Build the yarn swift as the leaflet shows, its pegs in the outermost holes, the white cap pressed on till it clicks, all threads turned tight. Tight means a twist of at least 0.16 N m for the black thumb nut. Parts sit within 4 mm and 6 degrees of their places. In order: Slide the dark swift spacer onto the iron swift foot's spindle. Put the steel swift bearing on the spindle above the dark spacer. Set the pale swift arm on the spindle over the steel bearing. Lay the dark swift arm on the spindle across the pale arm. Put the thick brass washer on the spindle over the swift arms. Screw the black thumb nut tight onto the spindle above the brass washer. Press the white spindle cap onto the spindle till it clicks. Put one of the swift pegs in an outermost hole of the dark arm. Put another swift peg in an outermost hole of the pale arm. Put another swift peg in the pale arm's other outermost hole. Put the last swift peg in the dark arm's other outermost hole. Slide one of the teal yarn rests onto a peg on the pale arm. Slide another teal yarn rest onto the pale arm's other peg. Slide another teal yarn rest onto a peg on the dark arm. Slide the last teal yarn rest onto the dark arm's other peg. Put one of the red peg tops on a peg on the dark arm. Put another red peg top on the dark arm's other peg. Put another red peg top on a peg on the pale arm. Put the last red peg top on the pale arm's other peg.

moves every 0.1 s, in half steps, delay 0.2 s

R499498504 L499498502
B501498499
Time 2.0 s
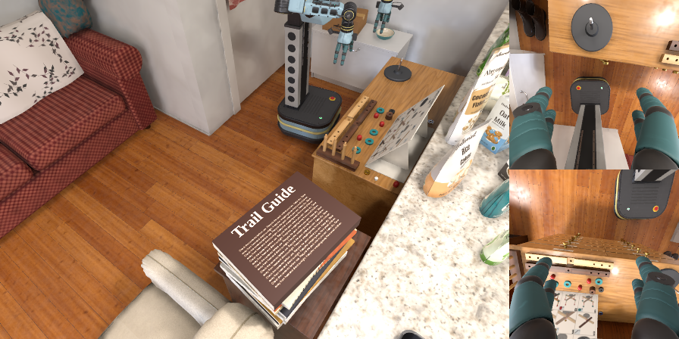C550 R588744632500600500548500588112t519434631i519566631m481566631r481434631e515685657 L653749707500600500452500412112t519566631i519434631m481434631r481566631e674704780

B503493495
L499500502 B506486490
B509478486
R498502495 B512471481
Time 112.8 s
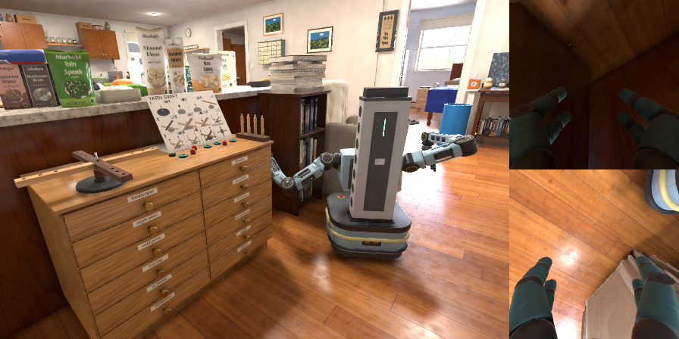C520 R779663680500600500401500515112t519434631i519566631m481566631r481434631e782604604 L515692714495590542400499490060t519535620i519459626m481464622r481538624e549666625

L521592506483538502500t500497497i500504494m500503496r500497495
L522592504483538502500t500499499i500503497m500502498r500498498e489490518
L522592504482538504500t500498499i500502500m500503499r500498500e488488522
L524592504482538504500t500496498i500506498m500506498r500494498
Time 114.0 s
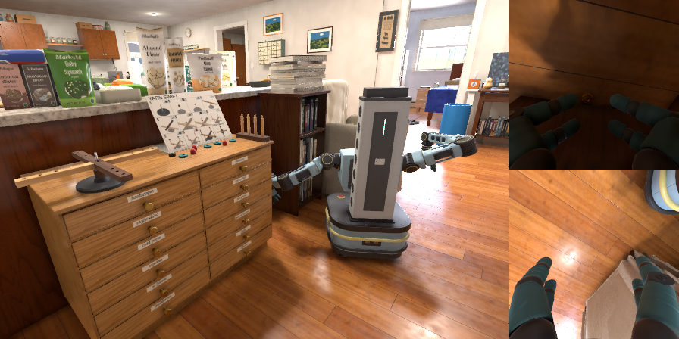C520 R779663680500600500401500515112t519434631i519566631m481566631r481434631e782604604 L527741716507599510417500556035t519526610i519474610m481474610r481526610e545664642

hold
hold
hold
hold
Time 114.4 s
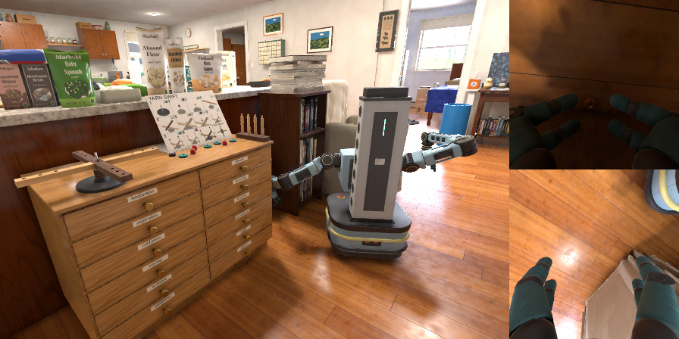C520 R779663680500600500401500515112t519434631i519566631m481566631r481434631e782604604 L528743716506599508419500559035t519526610i519474610m481474610r481526610e545665643

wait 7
L499500502
hold
hold
hold
L511518507501502502500t500496499i500504499m500504499r500496499
L519536515499504502500
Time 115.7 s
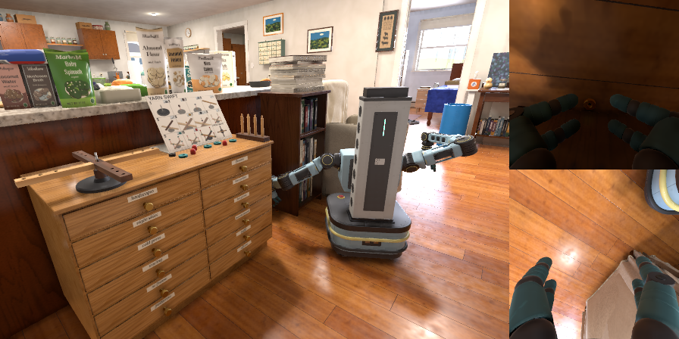C520 R779663680500600500401500515112t519434631i519566631m481566631r481434631e782604604 L527744717506599508419500559035t519526610i519474610m481474610r481526610e545665643

L527552522499506502500m500504499
L529556524499506502500t500495500i500506500m500505500r500495500
L525552521499506502500t500499499i500502499m500501499r500498499
L519542515t500496498i500506497m500505497r500494497
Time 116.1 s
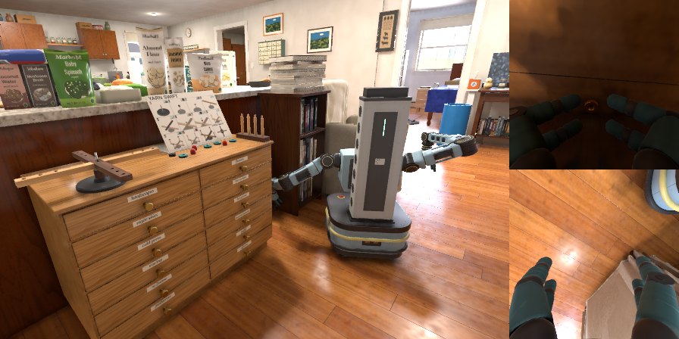C520 R779663680500600500401500515112t519434631i519566631m481566631r481434631e782604604 L532752720505600507421500561026t519521609i519479609m481479609r481521609e548669647

L510534509502502501500t500498499i500502499m500502499r500498499
L507528506t500496498i500506497m500506497r500494497
L503518503t500501501i500499501m500499501r500501501
Lt500498499i500503499m500503499r500497499
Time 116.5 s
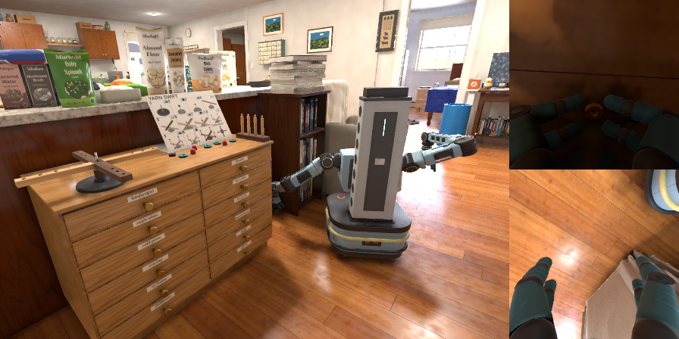C520 R779663680500600500401500515112t519434631i519566631m481566631r481434631e782604604 L534759722506600507422500563018t519517608i519483607m481483607r481517607e551673651

Lt500500501i500498502m500499502r500502502
Lt500500501r500501502
hold
Lm500499501
hold
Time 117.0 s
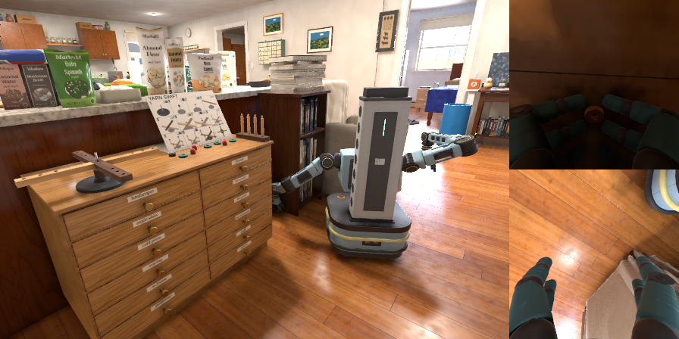C520 R779663680500600500401500515112t519434631i519566631m481566631r481434631e782604604 L534760722505600507422499563019t519517609i519482609m481483609r481517609e552674651

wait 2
L499502498
L497504497
L497506495
L499506498
L499506498
L498506499
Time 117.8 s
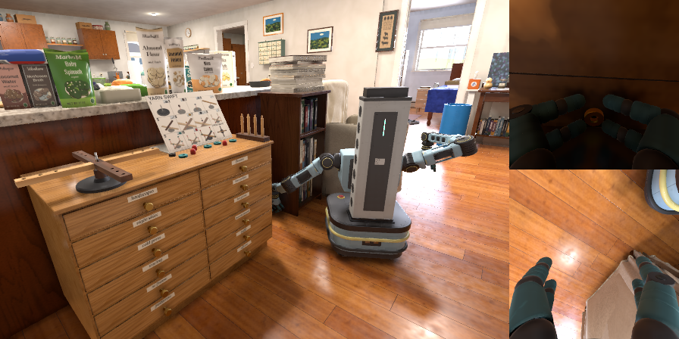C520 R779663680500600500401500515112t519434631i519566631m481566631r481434631e782604604 L534761722505600508422499563019t519517609i519482609m481483609r481517609e552674651

hold
hold
hold
hold
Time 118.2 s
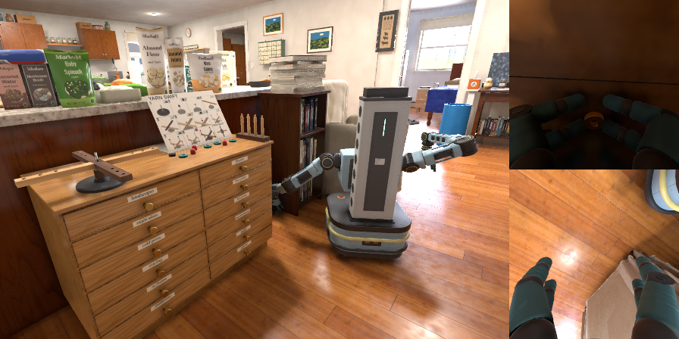C520 R779663680500600500401500515112t519434631i519566631m481566631r481434631e782604604 L534762721505600507422499563019t519517609i519482609m481482609r481517609e553675652

hold
Lt500495500i500505500m500505500r500495500
hold
Lt500495500i500505500m500505500r500500499
Lt500498500m500501499r500499499
Lt500500499i500501498m500503497r500496497
Lt500499498i500503497m500505496r500493496
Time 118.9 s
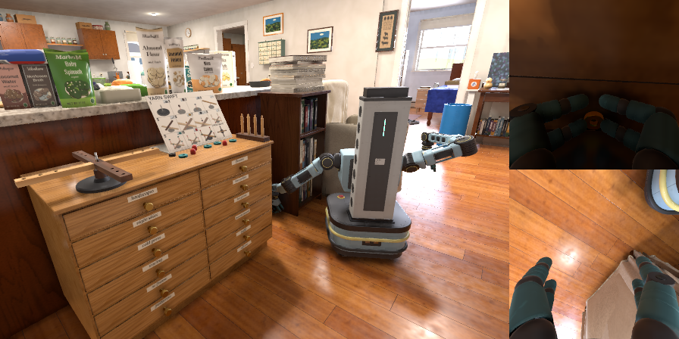C520 R779663680500600500401500515112t519434631i519566631m481566631r481434631e782604604 L534762721505600508422499563009t519512609i519487609m481484610r481517610e553674652

Lt500498498i500503497m500506496r500492496
hold
hold
Li500501500
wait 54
L502498501
L500494500
L499488498
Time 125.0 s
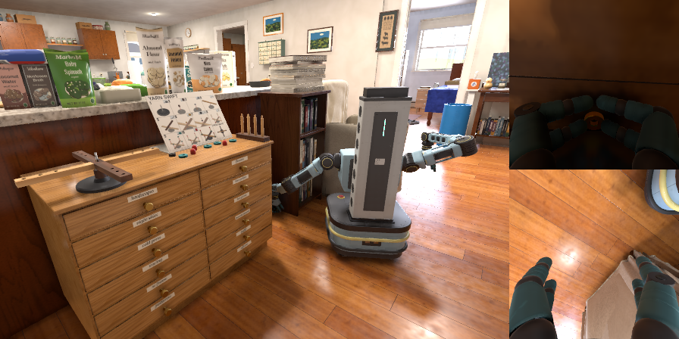C520 R779663680500600500401500515112t519434631i519566631m481566631r481434631e782604604 L534762721505600508422499563003t519510607i519491606m481484609r481516609e553674652

L495484495
L494484492
L494486492
L495490495
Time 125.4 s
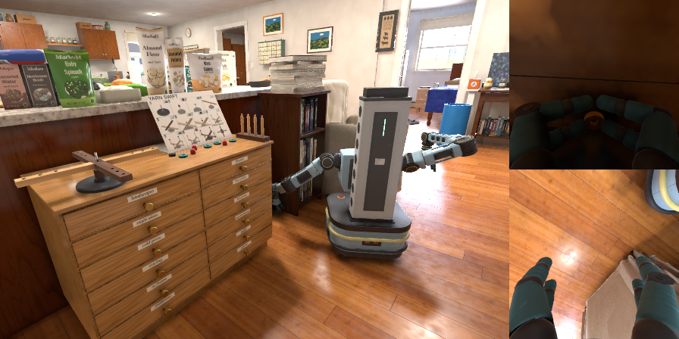C520 R779663680500600500401500515112t519434631i519566631m481566631r481434631e782604604 L533760721505600508422499563003t519510607i519491606m481484609r481516610e551673650

hold
hold
hold
hold
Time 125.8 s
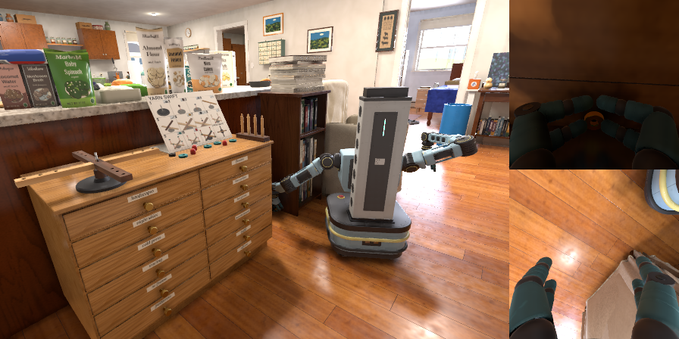C520 R779663680500600500401500515112t519434631i519566631m481566631r481434631e782604604 L533759720505600507422499563003t519510607i519491606m481484609r481516610e551672649

L500498500
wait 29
L490498489
L481498476
L470496465
L466496458
L462496455
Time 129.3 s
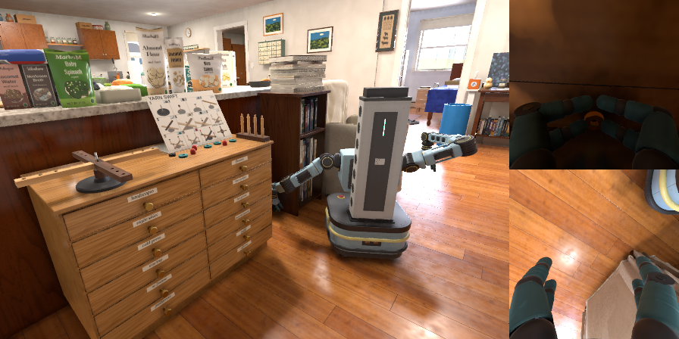C520 R779663680500600500401500515112t519434631i519566631m481566631r481434631e782604604 L530758718505600508422499563003t519510607i519491606m481484609r481516610e549671647

L462496455
L467496462
L475498471
L484498481
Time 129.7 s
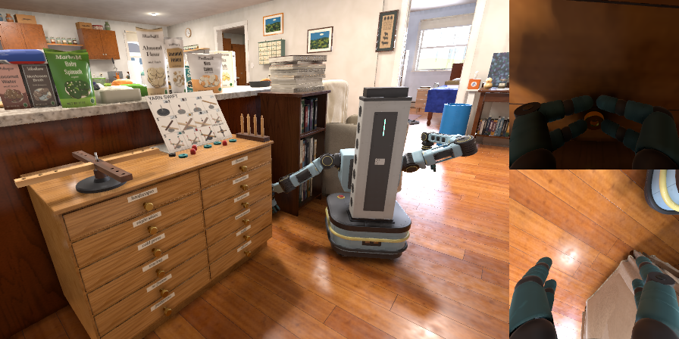C520 R779663680500600500401500515112t519434631i519566631m481566631r481434631e782604604 L524758710506600508422499563003t519510607i519491606m481484609r481516610e548669642

hold
hold
hold
hold
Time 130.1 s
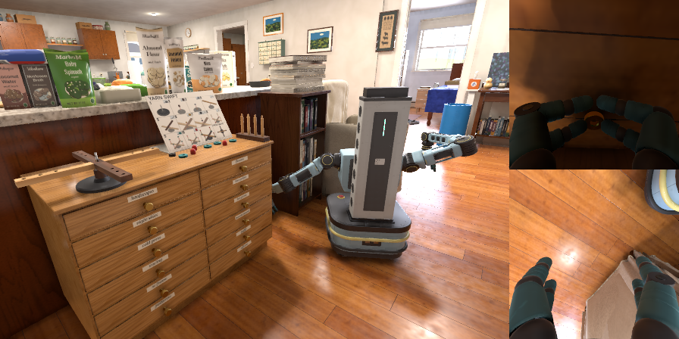C520 R779663680500600500401500515112t519434631i519566631m481566631r481434631e782604604 L521758707505600508422499563003t519510607i519491606m481484609r481516610e547668641

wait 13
R501498498 L500496500
R501492498e500492500 L500492500e499492502
R501484498e500484500 L500484500e499484502
R500476500e500476500 L500476500e499476502
R500470500e500470500 L500470500e500470500
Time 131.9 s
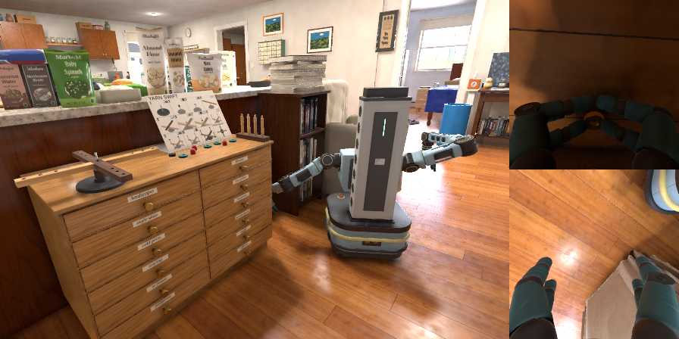C520 R779662680500600500401500515112t519434631i519566631m481566631r481434631e782603603 L521757707505600507422499563003t519510607i519491606m481484609r481516610e547667641

R502462501e500462500 L500462500e500462500
R502456501e500456500 L500454500e500456500
R500448500e500452500 L500446500e499450498
R501442498e500452500 L500440500e497446495
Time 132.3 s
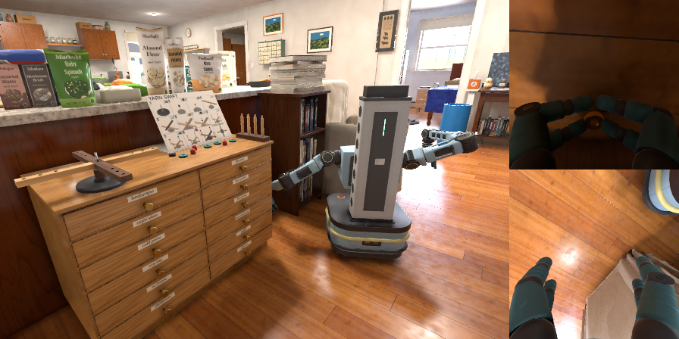C520 R780656680500600500401500515112t519434631i519566631m481566631r481434631e782597604 L521751707505600508422499563003t519510607i519491606m481484609r481516610e547660641

R501444498e500452500 L501442498e497446497
R501446498e500452500 L500446500e498448499
R500450500e500452500 L500452500e500452500
R500452500e500452500 L500452500e500454500
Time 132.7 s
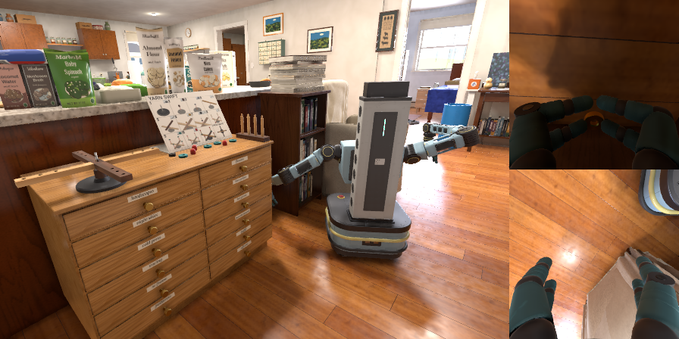C520 R780646680500600500401500515112t519434631i519566631m481566631r481434631e782588603 L521741707505600508422499563003t519510607i519491606m481484609r481516610e547650641

R500452500e500452500 L500452500e500454500
R501454498e500454500 L500452500e500454500
R501452498e500454500 L500452500e500452500
R501454498e500454500 L500452500e500452500
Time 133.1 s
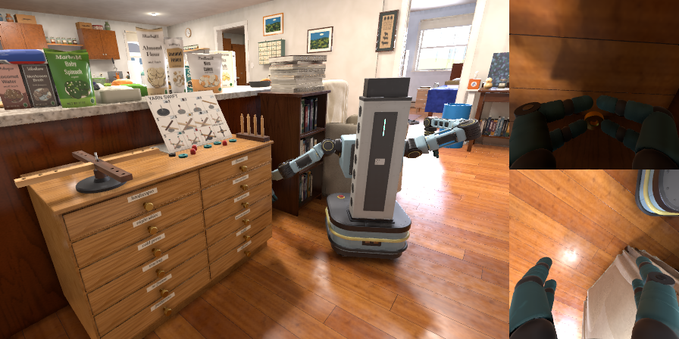C520 R779638680500600500401500515112t519434631i519566631m481566631r481434631e782579604 L521732707505600508422499563003t519510607i519491606m481484609r481516610e547642641

R500454500e500452500 L501452498e502454501
R500452500e500450500 L501450498e502452501
R500448500e500448500 L500448500e500448500
R501450498e500450500 L500448500e499448502
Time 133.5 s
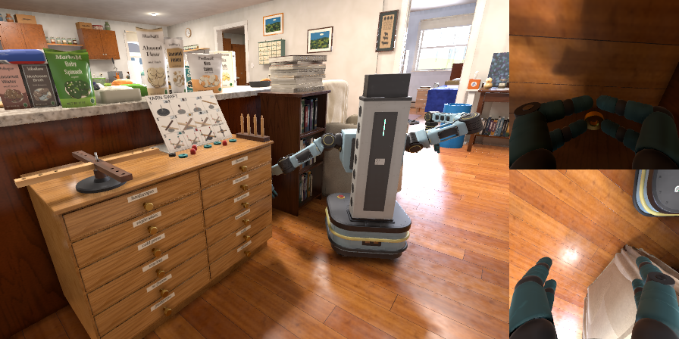C520 R779629680500600500401500515112t519434631i519566631m481566631r481434631e782570603 L521724707505600507422499563003t519510607i519491606m481484609r481516610e547633641

R501448498e500450500 L500446500e500448500
R501450498e500448500 L500448500e500450500
R500450500e500450500 L500450500e500450500
R500452500e500450500 L500452500e500452500
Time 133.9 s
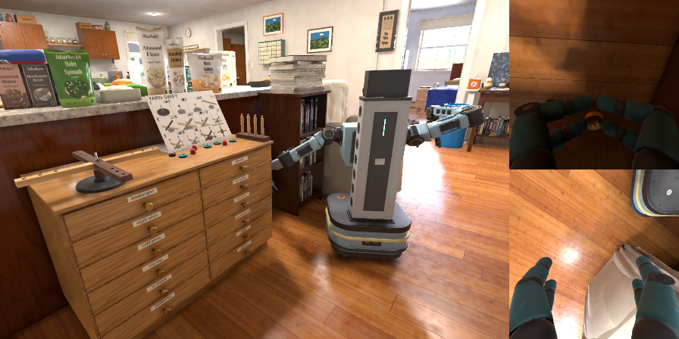C520 R779620680500600500401500515112t519434631i519566631m481566631r481434631e782561603 L521714707505600508422499563003t519510607i519491606m481484609r481516610e547624641

R500452500e500452500 L500452500e500452500
R501452498e500452500 L500452500e500452500
R501452498e500452500 L500452500e500452500
R501452498e500452500 L500450500e500452500
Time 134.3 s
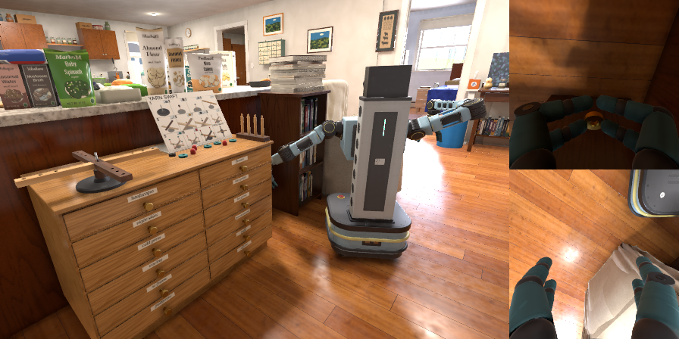C520 R779611680500600500401500515112t519434631i519566631m481566631r481434631e782552604 L521706707505600508422499563003t519510607i519491606m481484609r481516610e547615641

R501450498e500452500 L500448500e501452498
R500450500e500452500 L501448498e500452500
R500452500e500452500 L501452498e500452500
R500452500e500452500 L502450499e500452500
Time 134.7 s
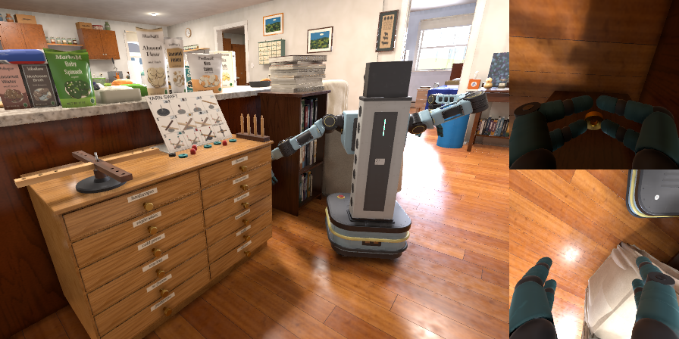C520 R779602680500600500401500515112t519434631i519566631m481566631r481434631e782543603 L521697707505600508422499563003t519510607i519491606m481484609r481516610e547606641

R501452498e500452500 L500452500e499452502
R501450498e500452500 L500450500e500450500
R501450498e500452500 L500450500e500450500
R501450498e500450500 L500448500e500450500
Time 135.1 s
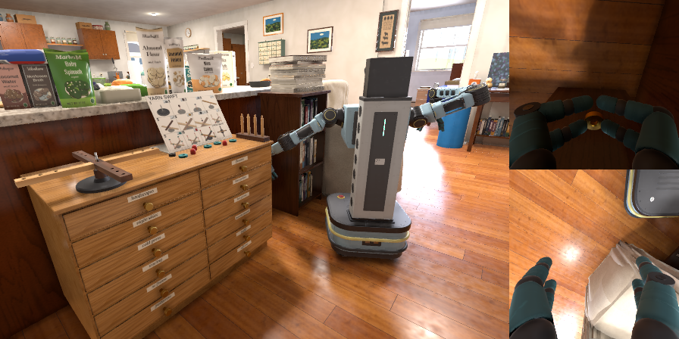C520 R779593680500600500401500515112t519434631i519566631m481566631r481434631e782535603 L521688707505600507422499563003t519510607i519491606m481484609r481516610e547598641

R501452498e500450500 L500450500e502452501
R501450498e500450500 L501450498e500450500
R500450500e500450500 L501450498e500450500
R500450500e500450500 L500448500e500450500
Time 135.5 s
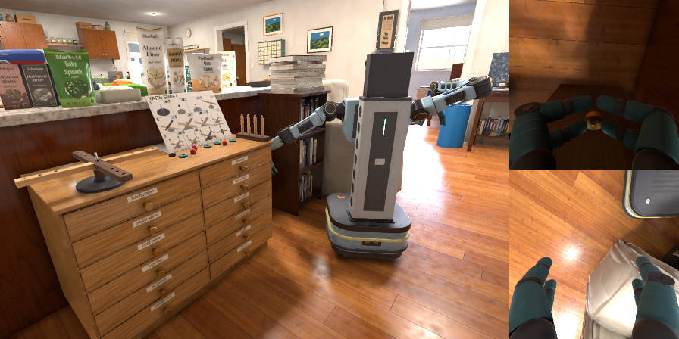C520 R779584680500600500401500515112t519434631i519566631m481566631r481434631e782526603 L521679707505600508422499563003t519510607i519491606m481484609r481516610e547589641

R501450498e500450500 L500448500e500450500
R501450498e500450500 L500448500e500450500
R501450498e500450500 L501450498e500450500
R501452498e500450500 L500452500e501452502
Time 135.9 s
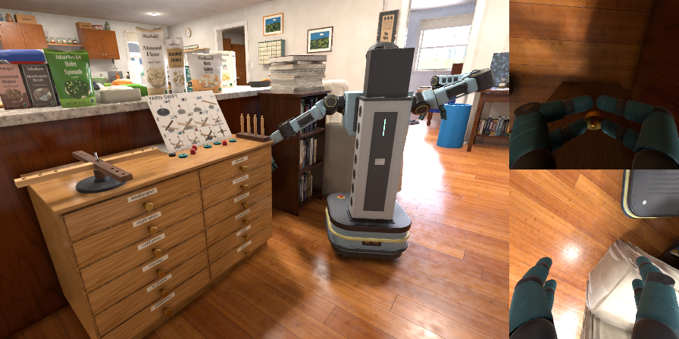C520 R779575680500600500401500515112t519434631i519566631m481566631r481434631e782517603 L521670707505600507422499563003t519510607i519491606m481484609r481516610e547579641

R501456498e500450500 L500456500e503454503
R500464500e500452500 L500462500e503458505
R500470500e499462502 L501470498e503466503
R501478498e500474500 L501478498e502476501
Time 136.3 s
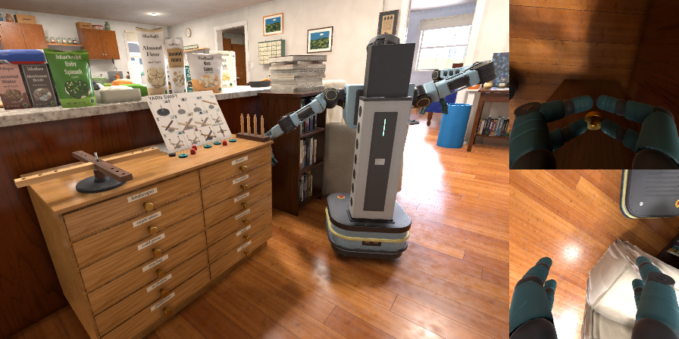C520 R779567680500600500401500515112t519434631i519566631m481566631r481434631e782507603 L521661707505600508422499563003t519510607i519491606m481484609r481516610e547571641

R501486498e500486500 L500484500
hold
hold
hold
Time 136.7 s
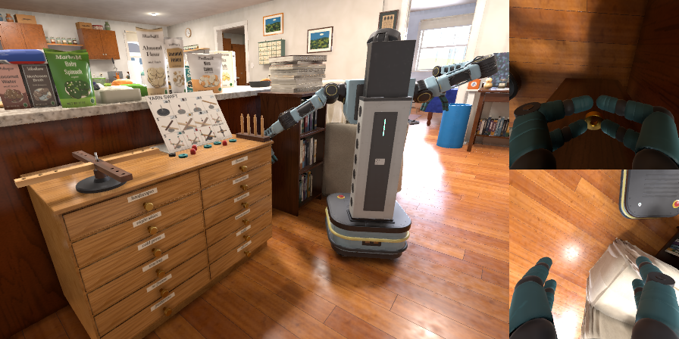C520 R779563680500600500401500515112t519434631i519566631m481566631r481434631e782504604 L521658707505600507422500563003t519510607i519491606m481484609r481516610e547568642

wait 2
R501494498 L501492498
R501482498e500484500 L501482498e500484500
R501466498e500468500 L501468498e500468500
R501452498e500454500 L500452500e500454500
